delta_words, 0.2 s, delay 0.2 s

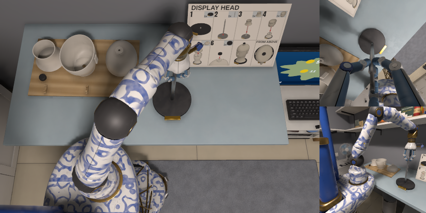R 58 949 460, 0 100 -1, 6 -1 -100, 12, tips 0 -14 146, 12 0 145, -11 12 146. Base. Camera 1213, 0 94 33, 100 0 0

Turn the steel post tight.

R near 1 ccw 16 tipleft 1 open 11t500493500i507507500m494503500 B500500500
